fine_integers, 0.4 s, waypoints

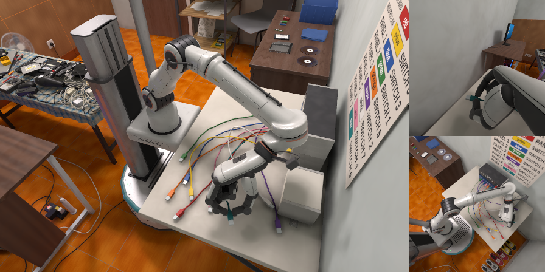R 541 -443 50, 10 -52 -85, -95 -29 7, 0, tips 25 52 154, 26 81 156, 9 64 89, -14 60 80, -31 60 72. Base. Camera 618 -735 698, -29 62 -73, 93 37 -5
54051,-44315,4968,21914,-15914,5561,0,2467,5154,15420,2644,8129,15611,925,6413,8865,-1416,6009,7977,-3127,5959,7204,0,0,0

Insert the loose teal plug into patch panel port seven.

48699,-31275,12683,25841,-10723,6633,0,2561,6434,14814,2842,6976,15003,928,6416,8855,-1435,6044,7969,-3076,5959,7189,-15,5,-1
